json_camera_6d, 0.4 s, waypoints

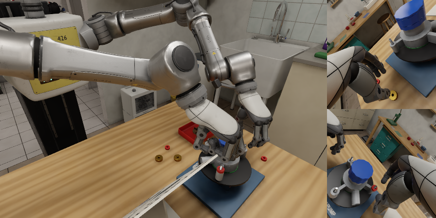R 121 108 449, 0 85 53, 88 25 -41, 16, tips 16 28 122, 18 74 124, 7 47 80, -11 43 71. L 267 93 615, 0 85 53, -42 -48 77, 37, tips 14 -24 135, 26 -77 135, 7 -78 135, -11 -44 72. Base. Camera 477, 0 -85 -53
{"right": {"position": [0.121, 0.108, 0.449], "rotation": [0.480, -0.462, 0.746, 0.877, 0.251, -0.410], "gripper": 0.016, "thumb": [0.016, 0.028, 0.122], "index": [0.018, 0.074, 0.124], "middle": [0.007, 0.047, 0.080], "ring": [-0.011, 0.043, 0.071]}, "left": {"position": [0.267, 0.093, 0.615], "rotation": [-0.908, 0.221, -0.356, -0.419, -0.485, 0.768], "gripper": 0.037, "thumb": [0.014, -0.024, 0.135], "index": [0.026, -0.077, 0.135], "middle": [0.007, -0.078, 0.135], "ring": [-0.011, -0.044, 0.072]}, "base": [0.000, 0.000, 0.000]}

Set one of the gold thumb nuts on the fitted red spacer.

{"right": {"position": [0.017, 0.123, 0.541], "rotation": [0.480, -0.462, 0.746, 0.877, 0.256, -0.407], "gripper": 0.020, "thumb": [0.015, 0.025, 0.122], "index": [0.017, 0.076, 0.124], "middle": [0.007, 0.047, 0.080], "ring": [-0.011, 0.043, 0.071]}, "left": {"position": [0.266, 0.094, 0.614], "rotation": [-0.908, 0.222, -0.356, -0.419, -0.485, 0.768], "gripper": 0.038, "thumb": [0.014, -0.024, 0.135], "index": [0.026, -0.078, 0.136], "middle": [0.007, -0.078, 0.135], "ring": [-0.011, -0.044, 0.072]}, "base": [0.000, 0.000, 0.000]}
